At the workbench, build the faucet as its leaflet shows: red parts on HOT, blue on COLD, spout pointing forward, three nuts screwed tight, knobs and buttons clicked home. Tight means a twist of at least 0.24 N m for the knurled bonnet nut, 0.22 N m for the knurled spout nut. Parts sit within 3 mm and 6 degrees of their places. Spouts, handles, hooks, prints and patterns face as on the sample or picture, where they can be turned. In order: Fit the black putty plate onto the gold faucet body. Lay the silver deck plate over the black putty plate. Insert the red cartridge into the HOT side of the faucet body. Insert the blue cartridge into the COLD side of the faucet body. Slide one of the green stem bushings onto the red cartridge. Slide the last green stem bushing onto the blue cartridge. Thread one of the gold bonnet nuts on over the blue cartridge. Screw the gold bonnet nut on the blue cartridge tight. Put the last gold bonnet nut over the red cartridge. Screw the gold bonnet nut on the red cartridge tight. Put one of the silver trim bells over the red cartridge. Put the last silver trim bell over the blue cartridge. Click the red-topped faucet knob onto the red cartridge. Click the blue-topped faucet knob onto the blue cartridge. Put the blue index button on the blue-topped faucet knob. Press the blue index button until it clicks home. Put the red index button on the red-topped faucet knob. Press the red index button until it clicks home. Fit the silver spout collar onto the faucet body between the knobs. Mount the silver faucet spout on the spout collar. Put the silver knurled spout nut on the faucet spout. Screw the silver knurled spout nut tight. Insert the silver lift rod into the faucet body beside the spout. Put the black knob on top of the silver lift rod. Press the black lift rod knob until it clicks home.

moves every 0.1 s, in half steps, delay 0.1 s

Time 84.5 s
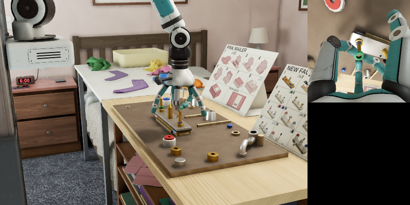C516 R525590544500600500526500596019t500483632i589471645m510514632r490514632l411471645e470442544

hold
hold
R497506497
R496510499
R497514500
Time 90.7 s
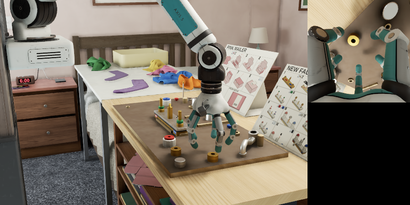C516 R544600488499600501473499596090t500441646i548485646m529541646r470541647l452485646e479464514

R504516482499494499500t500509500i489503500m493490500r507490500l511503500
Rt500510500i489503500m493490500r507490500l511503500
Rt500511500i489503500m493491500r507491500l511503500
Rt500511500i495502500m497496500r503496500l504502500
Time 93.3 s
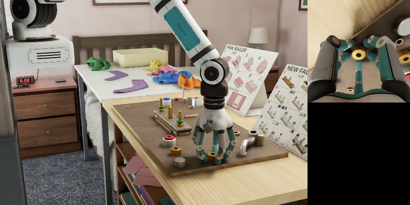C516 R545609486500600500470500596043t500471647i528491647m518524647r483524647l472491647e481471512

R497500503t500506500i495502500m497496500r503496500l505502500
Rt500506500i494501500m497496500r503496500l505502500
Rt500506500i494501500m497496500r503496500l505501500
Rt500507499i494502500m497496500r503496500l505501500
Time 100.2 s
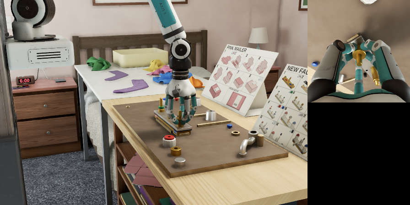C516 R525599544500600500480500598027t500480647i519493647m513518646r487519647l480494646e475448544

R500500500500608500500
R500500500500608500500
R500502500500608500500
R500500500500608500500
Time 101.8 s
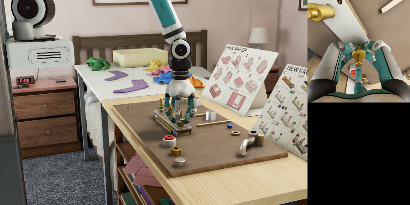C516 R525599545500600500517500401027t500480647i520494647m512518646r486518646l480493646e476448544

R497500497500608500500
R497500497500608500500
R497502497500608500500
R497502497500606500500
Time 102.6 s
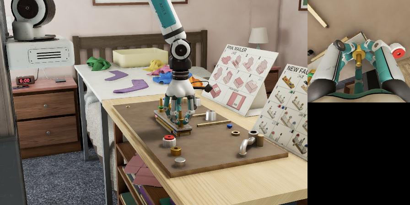C516 R525599544500600501404500473027t500480647i519494646m512518646r486518646l480493646e476448544

hold
hold
hold
hold
R499502499500496500500t500508496i490502495m494493495r507493495l508502496
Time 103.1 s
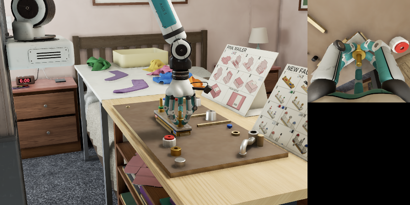C516 R525599544500600500403500477027t500480647i519494646m512518646r486518646l480494646e476448544

R499502499500490500500t500501499i498500499m499499499r501499499l501500499
R497500500500476500500t500499500i501500500m501500500r500501500l499500500
R497500500500458500500
R499502499500428500500t500499500m500501500r500501500l499500500
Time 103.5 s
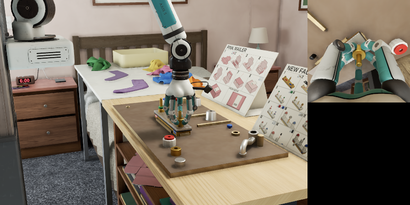C516 R525599544500600500406500465030t500479647i521493647m514519647r485520647l479493647e476448544

R499502499501404499500t500499500i500499500m500501500r500501500
R499502499501394499500t500496500i504498500m502503500r498503500l496499500
R499500499500394500500t500493500i507497500m504505500r496505500l493498500
R499500499500392500500i505498500m504504500r497504500
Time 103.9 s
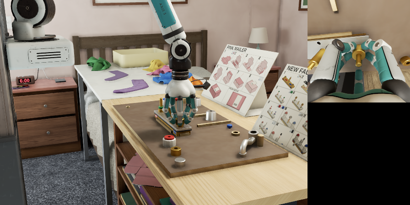C516 R525599544500600500450500413035t500476647i523492647m514521647r484521647l476492647e476448544

R499502501500392500500t500497499i503499500m502502500r499501500l497499500
R497502500500392500500m500499500r501499500
R499502499500392500500l501501500
R499500499500392500500m500499500
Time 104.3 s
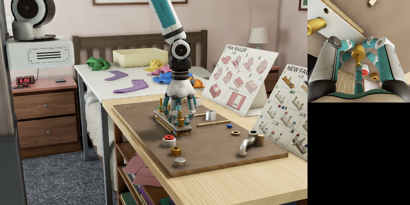C516 R525599544500600500527500404041t500472647i527491647m517524647r483524647l472491647e476448544

R499500499500392500500
R499500499500392500500
R499502499500392500500
R499502499500392500500
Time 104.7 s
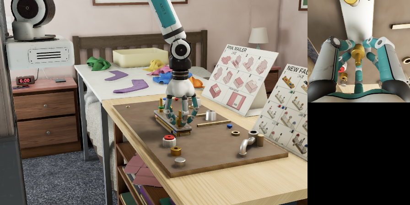C516 R525599544500600500588500452041t500472646i527491647m517523647r483523647l473491647e476448544

R497502500500392500500
R497500500500392500500
R500500500500392500500
R500502500500392500500
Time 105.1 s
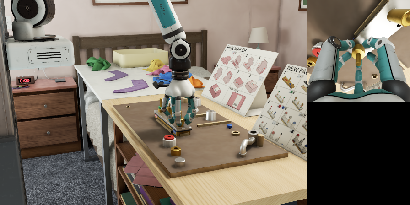C516 R525599544500600500596500529040t500472646i527491647m517523647r483523647l473491647e476448544

R499502499500392500500
R499500499500394500500
R499500499500394500500
R497502500500392500500
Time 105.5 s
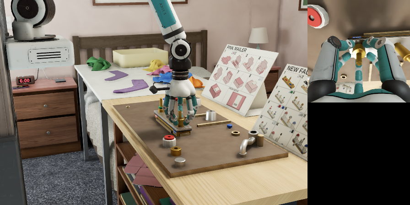C516 R525599544500600500547500588040t500472646i527491647m517523647r483523647l473491647e476448544

R497502500500392500500
R499502499500392500500
R499500499500392500500
R499500499500392500500
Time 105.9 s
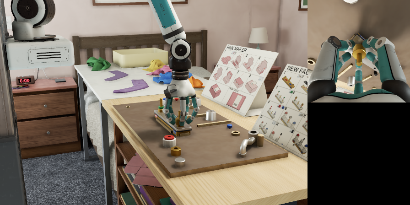C516 R525599544500600500470500595040t500472646i527491647m517523647r483523647l473491647e476448544

R497500500500392500500
R499502499500392500500
R499502499500408500500
R500502500501430499500
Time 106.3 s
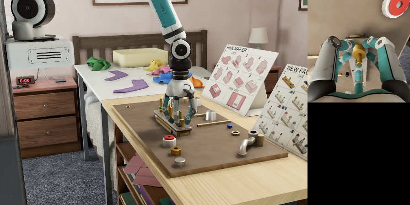C516 R525599544500600500411500546040t500472646i527491647m517523647r483523647l473491647e476449544

R499500501501458499500
hold
hold
R499502499500504500500i499501500r501499500l501500500
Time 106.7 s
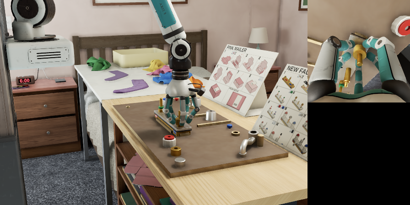C516 R525599544500600500403500522040t500472646i527491647m517523647r483523647l473491647e476448544

R499502499500508500500t500504500i496502500m498497500r503496500l504501500
R499502499500514500500t500505500i495502500m497496500l505501500
R499502499500522500500i495502500r503495500l505501500
R499500499500542500500t500505500i494502500m497496500r503495500l505502500
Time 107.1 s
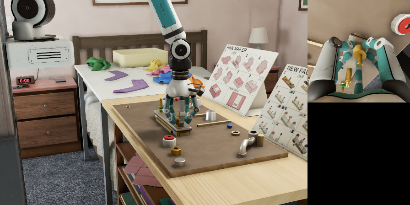C516 R525599544500600500405500530034t500476646i523493647m515520647r486520647l476492647e476448544

R499500499500564500500t500505500i494502500m499500500r502497500l505502500
R499502499500586500500t500505500i499500499r500499499l505502500
R500502500500600500500t500500499i497501498m498499499r502497498l501500499
R499502501500608500500t500504498i491503496m494493497r506491496l506502497
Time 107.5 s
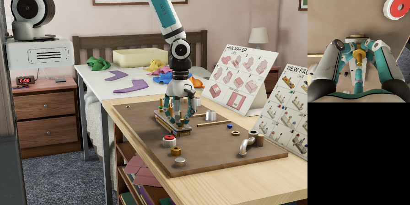C516 R525599544500600500432500573030t500480647i522493648m515520647r486520648l480494647e476448544

R497502500500608500500t500508496i485506493m491488493r509487493l511503494
R497502500500608500500t500511494i481508490m489486491r510485491l515505492
R500502500500608500500m490487492
R500502500500608500500
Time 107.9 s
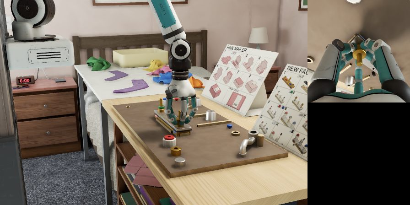C516 R525599544500600500504500600027t500480646i520492647m513518646r487517647l481494646e476449544

R499500501500608500500t500510495i483508491m491487493
R499500501500608500500
R499500501500608500500
R499500499500608500500
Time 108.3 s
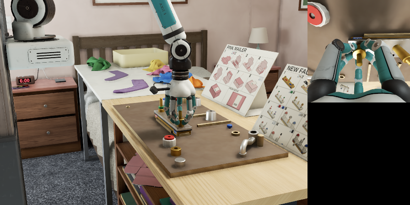C516 R525599544500600500574500567027t500480646i520492647m513518647r487517647l481494646e476449544

R499502499500608500500
R499502499500608500500
R500500500500608500500i483509490m492487492r511487492
R500500500500608500500
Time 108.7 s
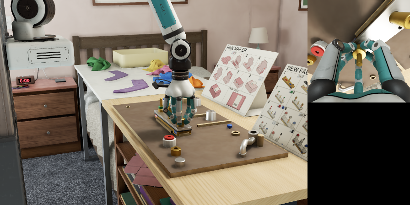C516 R525599544500600500599500484027t500480646i520492647m513518647r487517647l481494646e476449544

R500502500500608500500
R500500500499608499500
R501500499499608499500
R500502497500608500500
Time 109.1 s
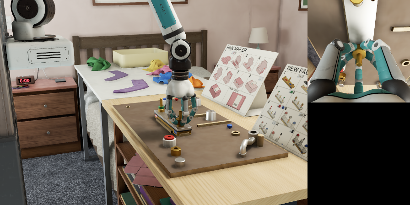C516 R525600545500600500558500419027t500480646i520492647m513518646r487517647l481494646e476449544

R500500497501608499500
R500500497501610499500i484510491r510487492l514504492
R500502497500610500500
R500502497500608500500
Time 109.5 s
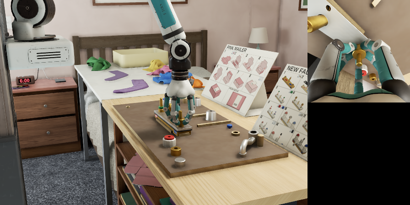C516 R525600545500600500492500400027t500480646i520492647m513518646r487517647l481493646e476449544

R500500497500606500500
R500500497500608500500
R500502497500608500500
R497500497500606500500m493486493l514505492
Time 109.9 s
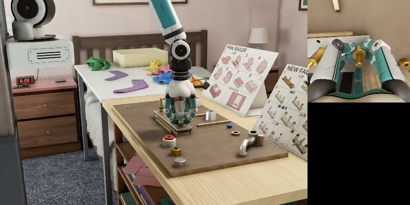C516 R525600545500600500417500444027t500480646i520492647m513518646r487517647l481493646e476449544

R497500497500578500500
R497502497500540500500
hold
hold
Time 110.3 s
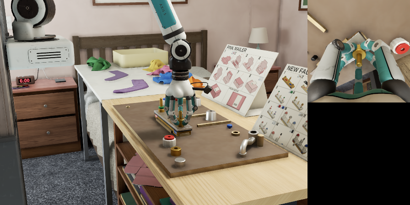C516 R525600545500600500403500478027t500480646i520492647m513518647r487517647l481493646e476449544

R497500497500496500500i485508492m494487493r510489493l513504493
R497500497500488500500t500504498i493504497m497494497r505495497l506502497
R497500497500474500500t500499500i500500501m500500501r500500501l500501500
R497500497500456500500i501500500m501500500r500501500l499500500
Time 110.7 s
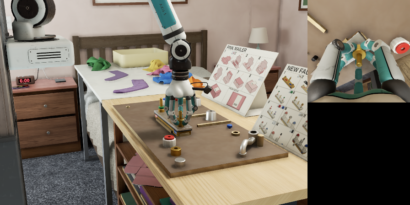C516 R525600545500600500404500473028t500479646i521492648m513518647r487517647l481493646e476449544

R499502499500428500500m501500500r500501500
R499502499500404500500t500500499i501500499m501500499r500501499l500500499
R499502499500394500500t500498499i502499499m502501499r499501499l499500499
R499502499500392500500t500494500i506498500m504505500r497505499l494499500
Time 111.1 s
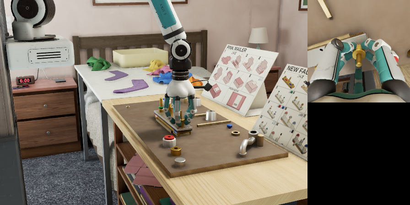C516 R525599544500600500434500425031t500477646i522492647m514519647r485519648l479491647e476449544

R499502499500392500500t500494501i505499500m503504500l493500500
R499500499500392500500t500496501
R497500500500392500500m500501500r500501500l498500500
R497502500500392500500i500500499
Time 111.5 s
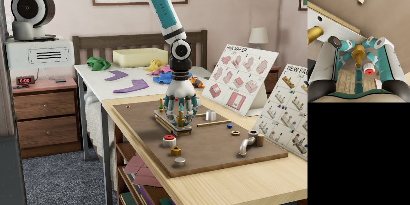C516 R525599544500600500507500400041t500472647i527491647m517523647r483523647l473491647e476449544

R499502499500392500500
R499502499500392500500
R499500499500392500500
R499500499501392501500
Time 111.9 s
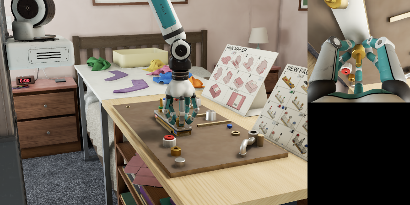C516 R525600544500600499582500443041t500472647i527491646m517523647r483523647l473491647e476449544

R499500499501392501500
R499502499500392500500
R497502500500392500500
R497502500500392500500
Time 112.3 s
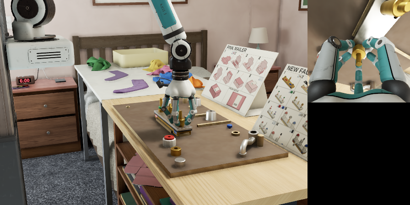C516 R525600544500600500598500519041t500472647i527491646m517523647r483523647l473491647e476449544

R499502499500392500500
R499500499500392500500
R500500500500392500500
R499502501500392500500
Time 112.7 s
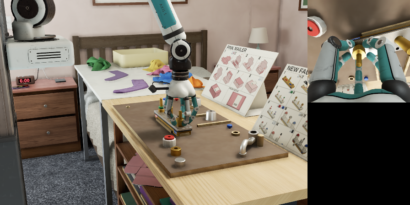C516 R525599544500600500563500577041t500472647i527491646m517523647r483523647l473491647e476449544

R497502500500392500500
R499500499500392500500
R499500499500392500500
R499502499500392500500
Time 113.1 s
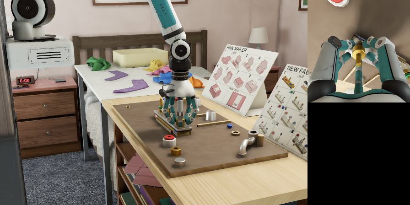C516 R525599544500600500489500599041t500472647i527491646m517523647r483523647l473491647e476449544

R499502499500392500500
R499500499500394500500
R497500500500394500500
R497502500500408500500
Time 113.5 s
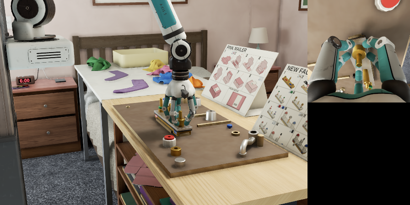C516 R525599544500600500422500562041t500472647i527491646m517523647r483523647l473491647e476449544

R499502499500430500500
R499502499500458500500
hold
hold
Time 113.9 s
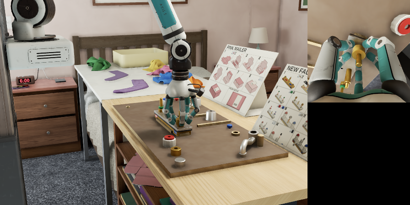C516 R525600544500600500403500522041t500472647i527491646m517523647r483523647l473491647e476449544

R499500499500504500500t500501500m499499500
R499500499500508500500t500505500i497502500m497496500r503496500l504501500
R499500499501514499500i496502500l505501500
R497502500501520499500t500505500m497496500r503496500l505501500
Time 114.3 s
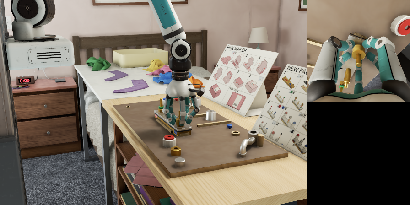C516 R525600544500600500404500528034t500475647i525492646m515521647r485521647l475492647e476449544

R497502500500542500500t500505500i496501500m497495500r503496500l505502500
R500502500500566500500t500505500i496501500m497495500r503496500l505502500
R499502499500586500500t500500499i496501501m497495500r500499500l505502500
R499502499500600500500t500503499i499500500m498498499r501497499l502500500
